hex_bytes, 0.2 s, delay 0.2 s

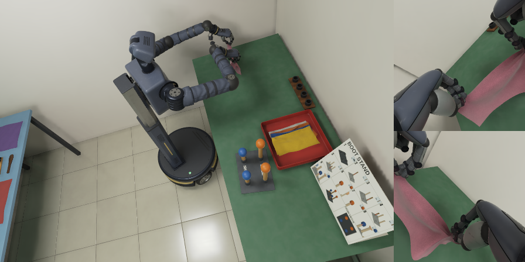R -10 1343 1359, 17 99 3, 91 -17 37, 0, tips 13 36 124, 23 45 124, 6 49 123, -10 43 56, -22 42 51. L -41 1338 1537, 17 98 4, -98 17 4, 0, tips 17 -46 122, 24 -53 124, 6 -52 124, -10 -43 55, -22 -42 51. Base. Camera 1489, -18 84 51, 98 21 0

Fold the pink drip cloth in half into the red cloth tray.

7C08468927E97FA800FFF80080080080080080080080080080080080080080080081F79A8688177FC803FFE800800800800800800800800800800800800800800800800800800
